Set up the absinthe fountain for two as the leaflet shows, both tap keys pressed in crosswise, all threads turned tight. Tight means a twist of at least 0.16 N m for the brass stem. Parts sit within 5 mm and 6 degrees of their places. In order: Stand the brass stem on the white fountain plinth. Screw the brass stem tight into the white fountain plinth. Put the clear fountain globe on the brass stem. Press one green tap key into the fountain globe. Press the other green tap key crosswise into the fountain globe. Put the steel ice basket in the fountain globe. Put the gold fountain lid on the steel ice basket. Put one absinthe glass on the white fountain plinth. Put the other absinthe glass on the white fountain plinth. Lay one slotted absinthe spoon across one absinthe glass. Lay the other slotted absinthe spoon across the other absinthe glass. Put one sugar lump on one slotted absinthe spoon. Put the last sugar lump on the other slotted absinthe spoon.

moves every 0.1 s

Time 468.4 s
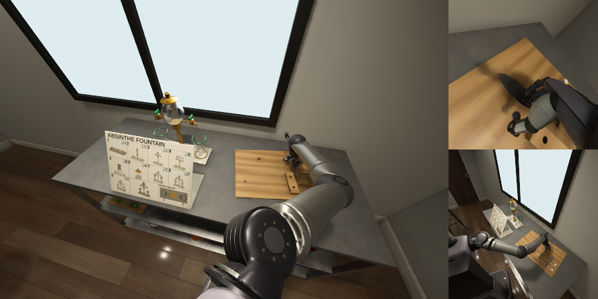C546 R589663384469594517595531499024t513514591i513565591m505537562r491533555e573594303 E439546

R499514491
R499512491500500498500
R499509493
Ri499499500
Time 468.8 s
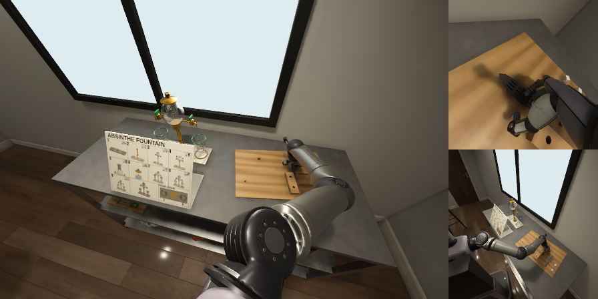C546 R589667382471594517596529499024t513514591i513565591m505537562r491533555e573596301 E439546

R498501498
hold
hold
Ri499500500
R499499499
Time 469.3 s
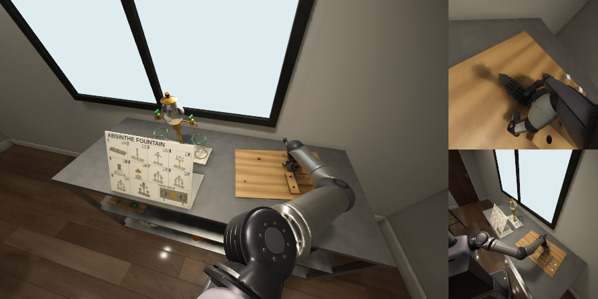C546 R589668381472594517596529499023t513514591i513564592m505537562r491533555e573596301 E439546

R501499499500498500500
R503499498500495500500
R505498498500493500500
R506498497500492500500
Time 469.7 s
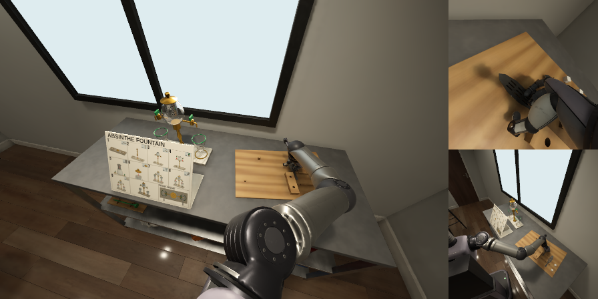C546 R589668381471594516596529501024t513514591i513564592m505537562r491533555e573596300 E439546

R506499497500491500500
R506499496500490500500i499500499
R506499497500489499500
R506498497500489499500i499501499
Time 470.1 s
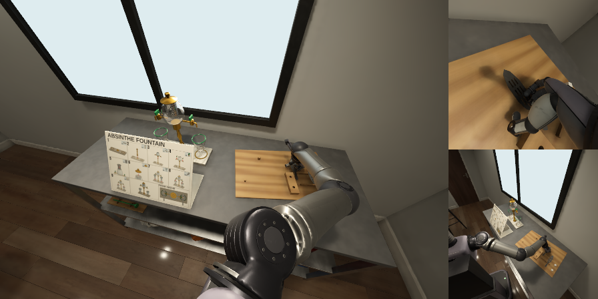C546 R592668380469594513595529513024t513514591i513564591m505537562r491533555e574595299 E439546

R505499497500489500500
R505499496500490500500e501505494
R505499496500492500500e501504495
R505499496500494500500
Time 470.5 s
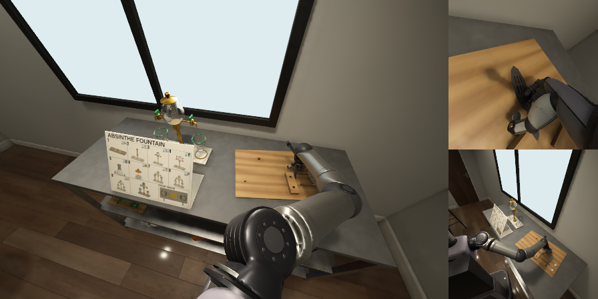C546 R594668379468594509593529523024t513514591i513565591m505537562r491533555e575596297 E439546

R505499497500496500500i499499500
R505499497
R506499496i499500501
R507498496
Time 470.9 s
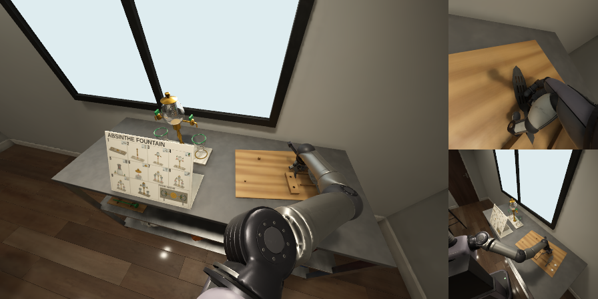C546 R596668378468594508592529527023t513514591i513564591m505537562r491533555e575596296 E439546

R507498496
R507499496
R506499496
R506499496i499502499
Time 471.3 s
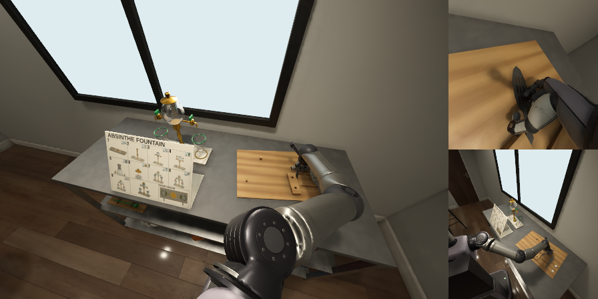C546 R598668377468594508592529526023t513514591i513563592m505537562r491533555e576596296 E439546

hold
hold
Ri499502500
hold
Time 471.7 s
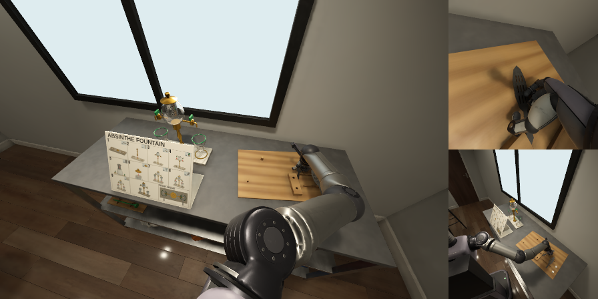C546 R599668377468594508592529526024t513514591i513564591m505537562r491533555e576596296 E439546

hold
R500499498500492500500
R501499496500485500500
R502499495500478500500
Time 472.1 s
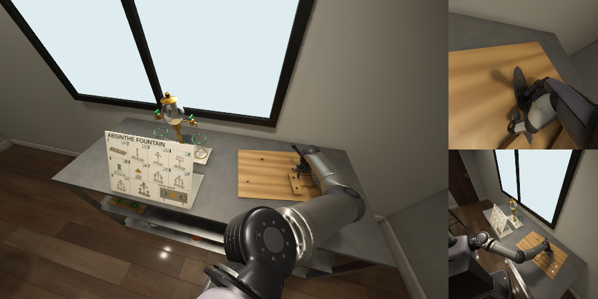C546 R599668376467594506590529532024t513514591i513564592m505537562r491533555e576596295 E439546

R503498495500476500500i499502500
R503498495500475500500
R504498495500475500500
R503499495500475500500
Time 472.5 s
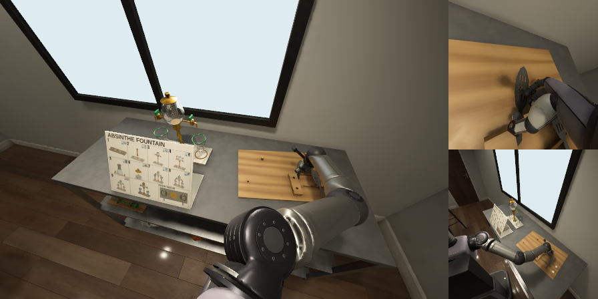C546 R600668374467594497578530555024t513514591i513565592m505537562r491533555e577596293 E439546

R503499496500477500500
R501499498500490500500
R499499500500505500500
R498499501500517499500
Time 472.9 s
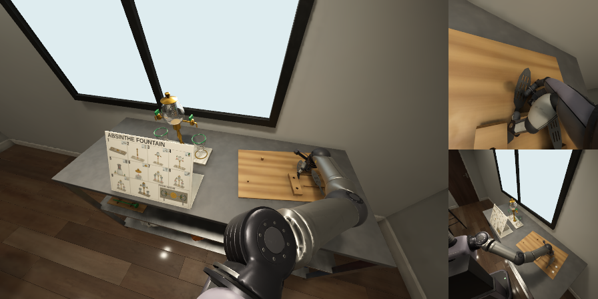C546 R601668374467594492569530566024t513514591i513565592m505537562r491533555e577597293 E439546

R497499502500523499500
R497499503500525499500
R497499503501525500500i500500499
R497499503501525500500
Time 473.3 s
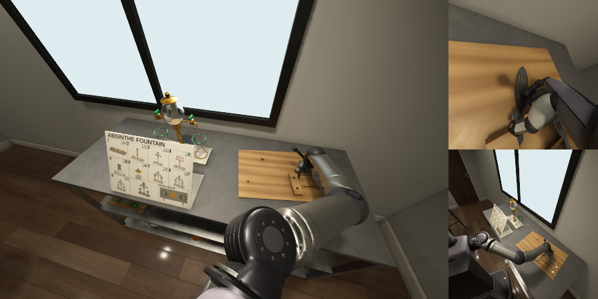C546 R600668375467594500584529546024t513514591i513565591m505537562r491533555e577595294 E439546

R497499503500525500500
R497498504500525500500
R498498504500525500500
R498498504500526499500e494503513
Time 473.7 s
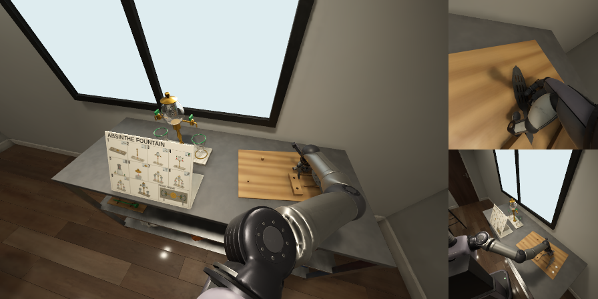C546 R600668377468594509593529522024t513514591i513565591m505537562r491533555e576595296 E439546

R498499504500524499500i499500500e493504512
R498499503500518499500
R499499501
hold
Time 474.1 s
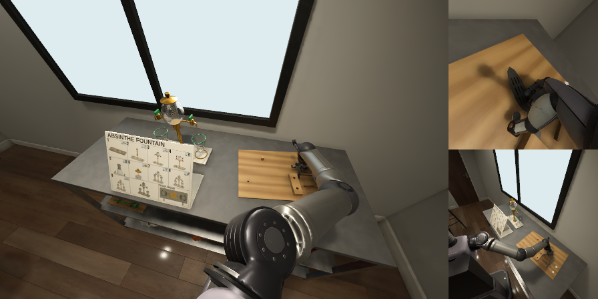C546 R600668378472595516596529501024t513514591i513565591m505537562r491533555e574596299 E439546

hold
Ri499500501
hold
R499498499500499500500
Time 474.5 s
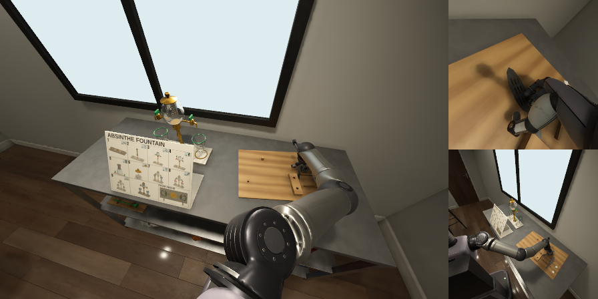C546 R600668378472595516596529500024t513514591i513565592m505537562r491533555e574596299 E439546

R499498497500492500500
R499499496500485500500
R500499495500479500500
R501499494500476500500i500499499
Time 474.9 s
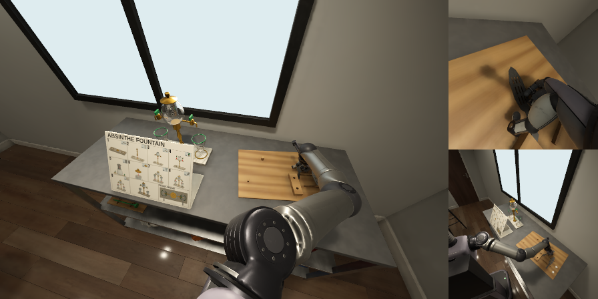C546 R600668377470595512595529512024t513514591i513565592m505537562r491533555e575595297 E439546

R502499494500475500500
R502498494500475500500
R502498494500475500500
R502498494500475500500
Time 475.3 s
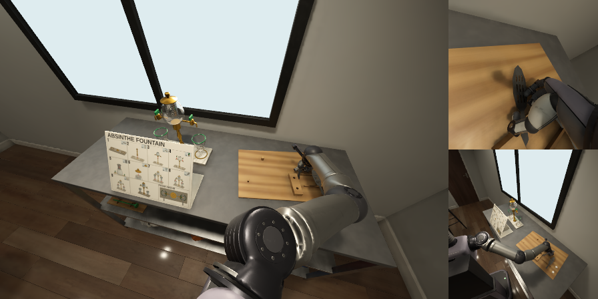C546 R601668375467594503588529538024t513514591i513564591m505537562r491533555e576595294 E439546

R503499495500475500500i499501500
R504499495500475500500
R504499495500475500500
R504498496500478500500
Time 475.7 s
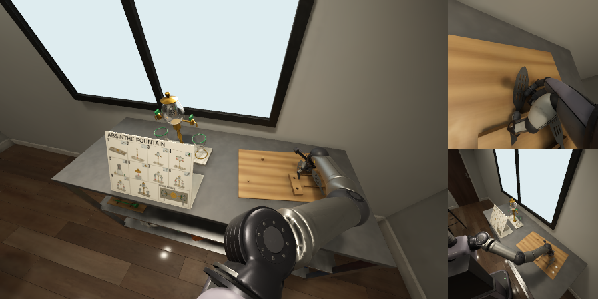C546 R602668374467594494574529560023t513514591i513564591m505537562r491533555e577596293 E439546

R502499497500491500500
R499499499501505500500
R497499501501517500500
R496498502500523500500
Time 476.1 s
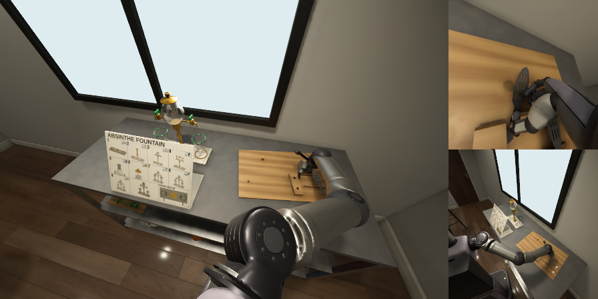C546 R602668373468594493571529564024t513514591i513564592m505537562r491533555e577596292 E439546

R497498503500525500500
R497499503500525500500
R497499503500525499500
R498499503500525499500
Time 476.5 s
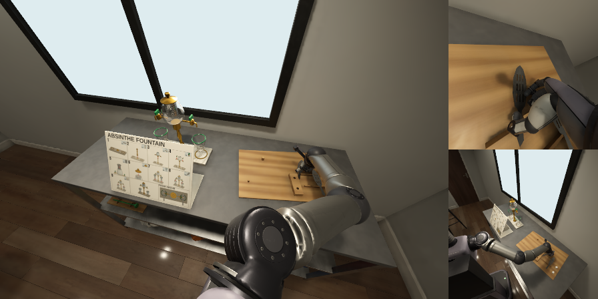C546 R602668375467594503587529540024t513514591i513564592m505537562r491533555e577595294 E439546

R498499503500526499500e496501510
R498499504500526500500
R498498504500526500500
R499498503500523500500
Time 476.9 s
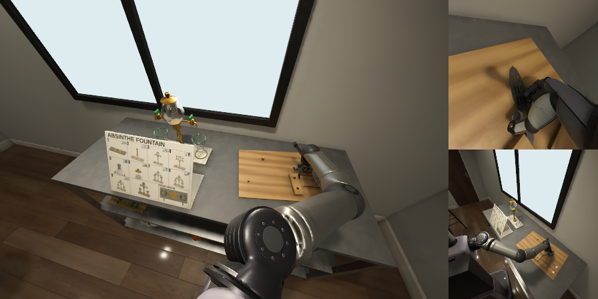C546 R601668376469594510594529518023t513514591i513564592m505537562r491533555e576595297 E439546

R500498501500510500500i499502499
R500499497500494500500
R501499495500483500500
R502499494500477500500
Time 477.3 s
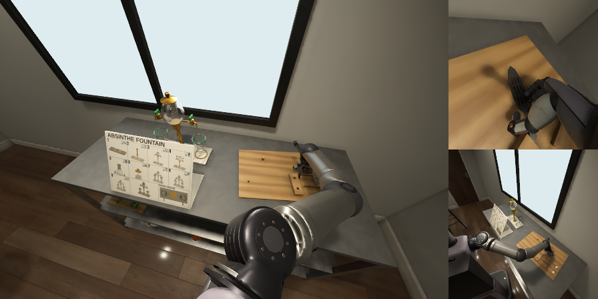C546 R601668376469594512595529512024t513514591i513565591m505537562r491533555e575595297 E439546

R503498494500475500500
R502498494501474500500i499501500
R502498494501474500500
R503498494501474500500i499501501
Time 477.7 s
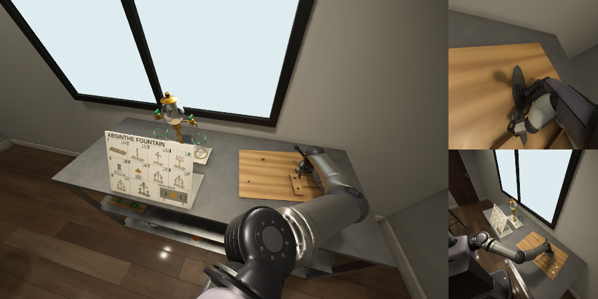C546 R602668374467594504588529537024t513514591i513565591m505537562r491533555e577595294 E439546

R503499495500474500500
R504499495500475499500
R504499495500475499500
R504499495500476500500
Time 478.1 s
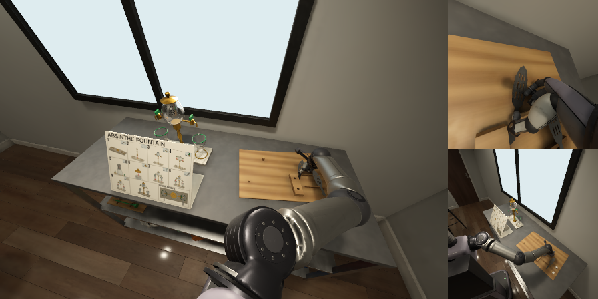C546 R603668373467594494575529560024t513514591i513565592m505537562r491533555e577596293 E439546

R503499496500482500500
hold
hold
hold
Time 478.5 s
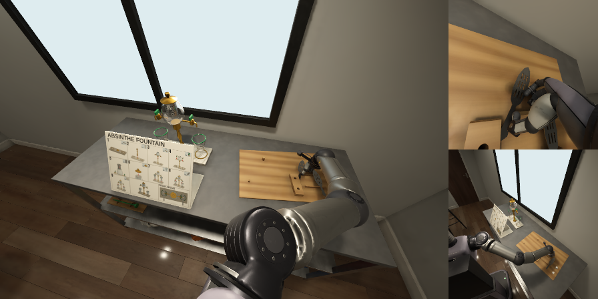C546 R604668372469594489564529571024t513514591i513565592m505537562r491533555e577597293 E439546

hold
hold
R498499500500508500500i500500499
R497499501500515500500
R497498502500521500500
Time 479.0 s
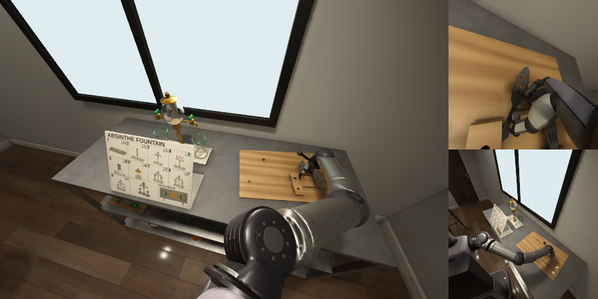C546 R604668372468594491569530567024t513514591i513565591m505537562r491533555e577596293 E439546

R496498503501524500500
R496498503501525499500
R496498503500525499500e499499506
R497498504500525500500
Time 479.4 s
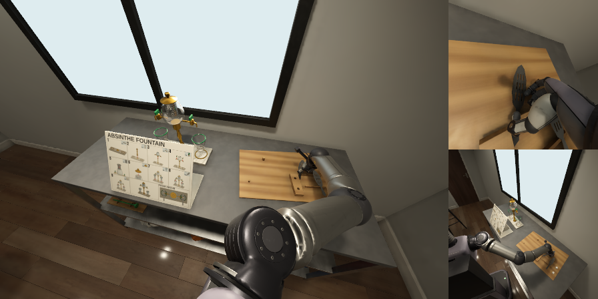C546 R603668373467594499582529549024t513514591i513565591m505537562r491533555e577594293 E439546

R497499504500526500500i499500500
R498499504500526500500
R498499504500525500500
R498499504500525499500
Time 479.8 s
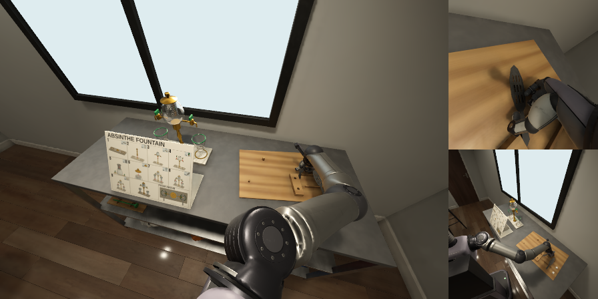C546 R603668375468594508592529524024t513514591i513565591m505537562r491533555e576594296 E439546

R498499503500523499500
R499498501500510499500
R499498498500495500500
R500498495500483500500
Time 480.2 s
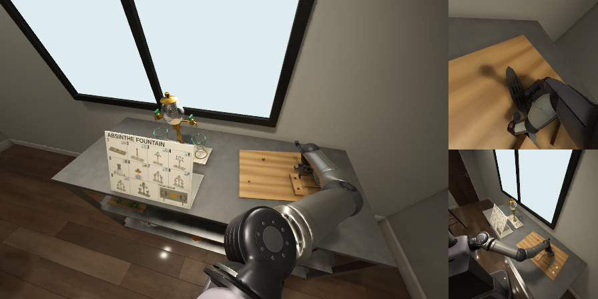C546 R603667376471595514596529507024t513514591i513565591m505537562r491533555e575594298 E439546

R501499494500477500500
R502499494500475500500
R502499495500475500500i500499500
R502499495501475500500
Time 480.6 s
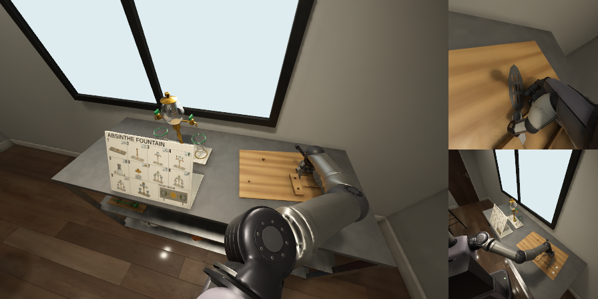C546 R603668374468594506590529531024t513514591i513565591m505537562r491533555e577594295 E439546

R502499495501476500500
R501499496500483500500
R501498497500490500500
R499498499
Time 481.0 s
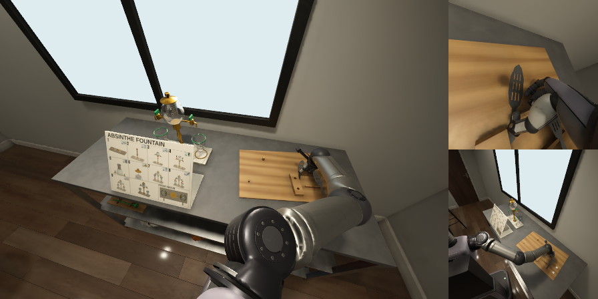C546 R604668373467594499582529549024t513514591i513564591m505537562r491533555e577595293 E439546

hold
hold
hold
R498498502501504498500
R497496504501509495500t500499499i500501500
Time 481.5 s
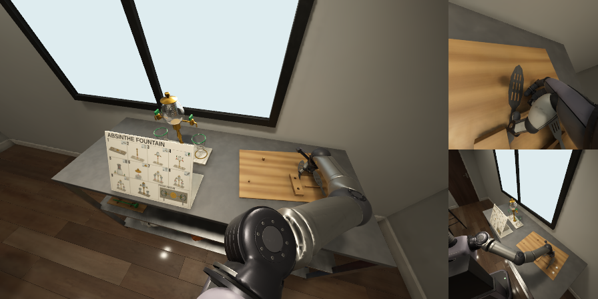C546 R604667373467594499582529550024t513514591i513564591m505537562r491533555e577595293 E439546

R497494508502515492500
R498492510503519490500
R499491512504522488500e497496512
R501491513505524487500
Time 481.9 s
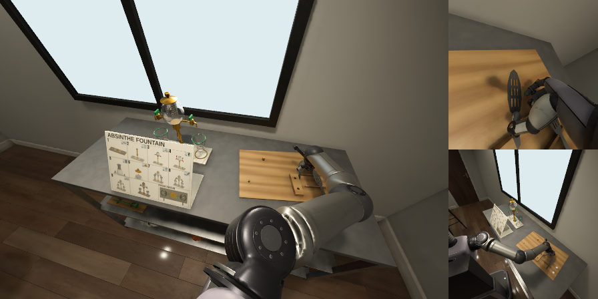C546 R605666376477597506592519535025t513513590i513565591m505537562r491533555e577592295 E439546

R502491514506527486500
R504491514506530486500
R504489510505534487500
R503487505504537489500
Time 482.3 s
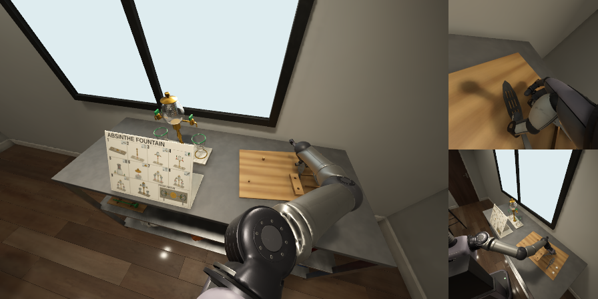C546 R606663381495598517600504505025t513513590i513565591m505537562r491533555e574592301 E439546

R499485496501538492500
R495484489499536496500
R493486486497530500500
R492489487497523502500
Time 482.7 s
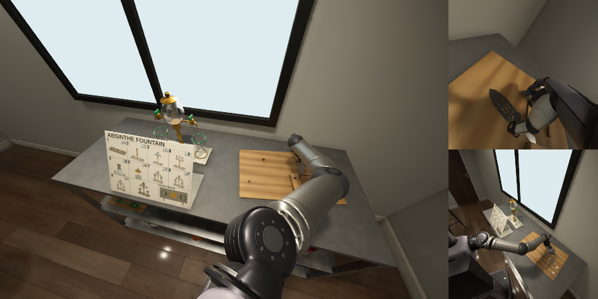C546 R607659379508598516594498466025t513513590i513565591m505537562r491533555e570591308 E439546

R494493490498514502500
hold
hold
hold
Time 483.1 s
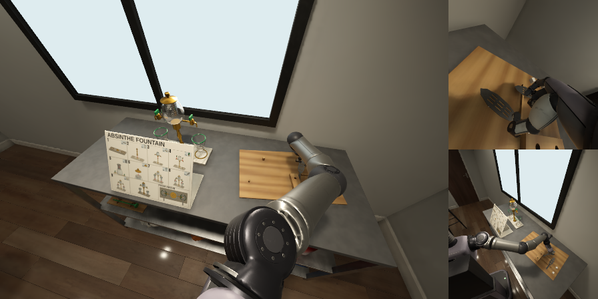C546 R605657376508599514589499454025t513513590i513565591m505537562r491533555e570591309 E439546

hold
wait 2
R499507501
R499515503500501500500
R499521504
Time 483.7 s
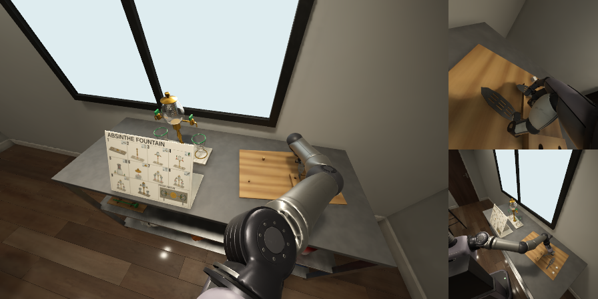C546 R605660377508599513589499454025t513513590i513565591m505537562r491533555e569592310 E439546

R499523505
R500522504
R500520503
R500513502
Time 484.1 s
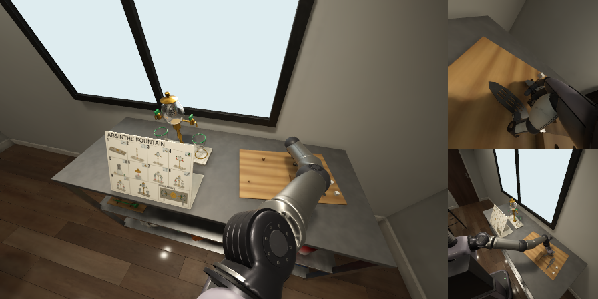C546 R606668378508599513589499454025t513513590i513565591m505537562r491533555e564596314 E439546

hold
hold
R499500499
hold
hold
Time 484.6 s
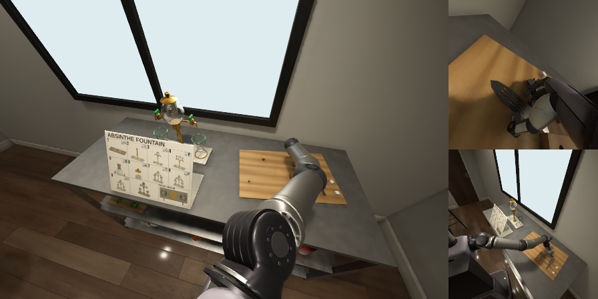C546 R606669379508599513589499454025t513513590i513565591m505537562r491533555e562597315 E439546

hold
R499500499
R499501499
R499503499
R498504499
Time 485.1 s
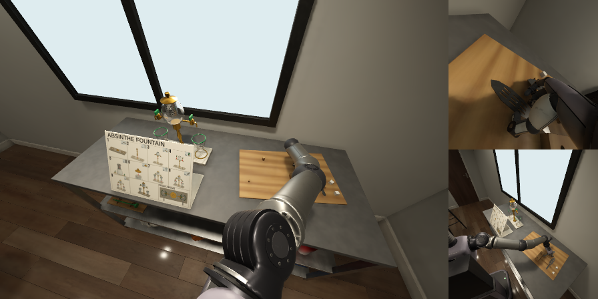C546 R606670378508599513589499454025t513513590i513565591m505537562r491533555e562598315 E439546

R498504499
R499499499t501500500
Rt501499501
hold
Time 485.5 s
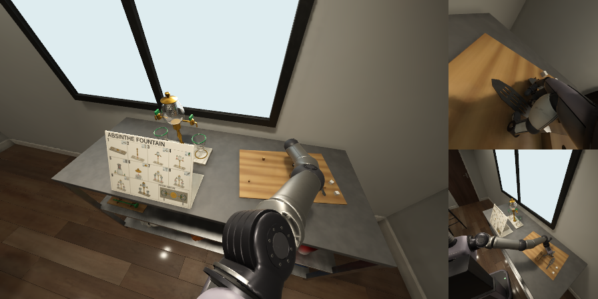C546 R606670379508599514589500454025t513513590i513565591m505537562r491533555e562598316 E439546

Rt501499501
hold
Rt500499500
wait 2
R498500499i500499500
Rt501508500i501491500
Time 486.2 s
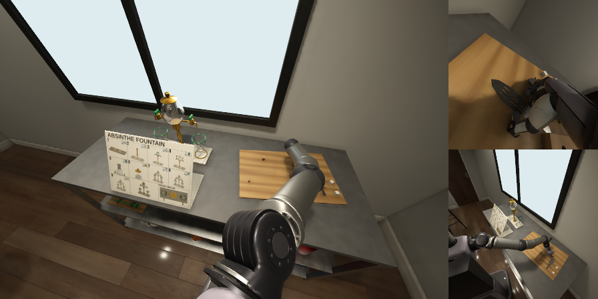C546 R606670379508599514589500454025t514513590i513565591m505537562r491533555e562598316 E439546

Rt500505501i500499500
Rt499503500i500497499m500500498r500501498
Rt499501500i500499499m500500497r500500497
hold
Rt500501500i500498500m500500497r500500498
Rt500503500i500497500m500500497r500500498
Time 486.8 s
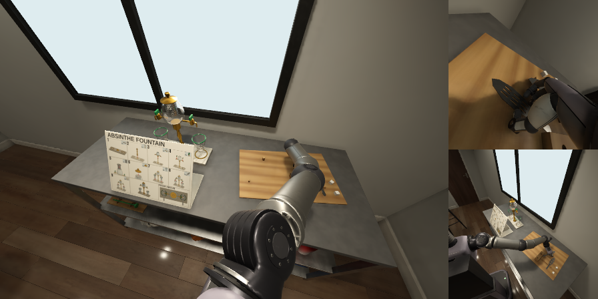C546 R606670379507599513589500454018t514518590i514559591m505537559r491534552e562598316 E439546

hold
Rt500503500i500497500m500500498r500501498
hold
Rt500503499
R499498499500498500500
